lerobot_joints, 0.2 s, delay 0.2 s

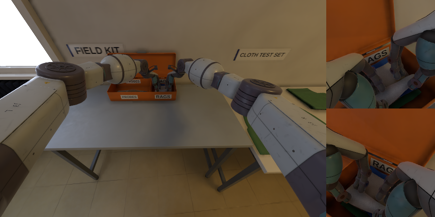R joints 99 17 -84 45 87 -50 23, 982 -36 897, -20 29 -93, 97 17 -15, 22, tips 22 37 153, 30 78 154, 6 81 154. L joints 107 17 -107 46 107 -42 22, 976 43 893, -22 -30 -93, -97 17 17, 19, tips 22 -40 152, 30 -78 154, 6 -81 154. Torso joints 482. Base. Head 0 45. Camera 196 0 1447, 71 0 -71, 0 -100 0
{"right_j1.pos": 99.1, "right_j2.pos": 17.1, "right_j3.pos": -84.0, "right_j4.pos": 45.5, "right_j5.pos": 86.5, "right_j6.pos": -50.0, "right_j7.pos": 22.9, "right_grip.pos": 18, "right_thumb_x.pos": 21.6, "right_thumb_y.pos": 37.5, "right_thumb_z.pos": 152.8, "right_index_x.pos": 29.8, "right_index_y.pos": 78.1, "right_index_z.pos": 154.2, "right_middle_x.pos": 5.7, "right_middle_y.pos": 80.9, "right_middle_z.pos": 154.2, "left_j1.pos": 107.4, "left_j2.pos": 17.3, "left_j3.pos": -106.6, "left_j4.pos": 46.5, "left_j5.pos": 107.5, "left_j6.pos": -41.9, "left_j7.pos": 22.1, "left_grip.pos": 16, "left_thumb_x.pos": 21.9, "left_thumb_y.pos": -39.8, "left_thumb_z.pos": 151.8, "left_index_x.pos": 29.6, "left_index_y.pos": -78.0, "left_index_z.pos": 153.8, "left_middle_x.pos": 5.7, "left_middle_y.pos": -81.3, "left_middle_z.pos": 153.8, "t1.pos": 481.8, "forward.pos": 0.0, "left.pos": 0.0, "turn_left.pos": 0.0, "pan.pos": 0.1, "tilt.pos": 45.1}

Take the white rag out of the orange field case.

{"right_j1.pos": 98.7, "right_j2.pos": 16.7, "right_j3.pos": -83.7, "right_j4.pos": 44.6, "right_j5.pos": 86.5, "right_j6.pos": -49.7, "right_j7.pos": 22.3, "right_grip.pos": 23, "right_thumb_x.pos": 21.6, "right_thumb_y.pos": 33.6, "right_thumb_z.pos": 153.0, "right_index_x.pos": 29.8, "right_index_y.pos": 82.3, "right_index_z.pos": 154.4, "right_middle_x.pos": 5.7, "right_middle_y.pos": 81.9, "right_middle_z.pos": 154.6, "left_j1.pos": 106.8, "left_j2.pos": 16.9, "left_j3.pos": -106.2, "left_j4.pos": 45.7, "left_j5.pos": 107.5, "left_j6.pos": -41.8, "left_j7.pos": 21.5, "left_grip.pos": 24, "left_thumb_x.pos": 21.7, "left_thumb_y.pos": -33.0, "left_thumb_z.pos": 152.6, "left_index_x.pos": 30.1, "left_index_y.pos": -83.1, "left_index_z.pos": 154.4, "left_middle_x.pos": 5.9, "left_middle_y.pos": -82.1, "left_middle_z.pos": 155.0, "t1.pos": 481.8, "forward.pos": 0.0, "left.pos": 0.2, "turn_left.pos": 0.0, "pan.pos": 0.1, "tilt.pos": 45.0}
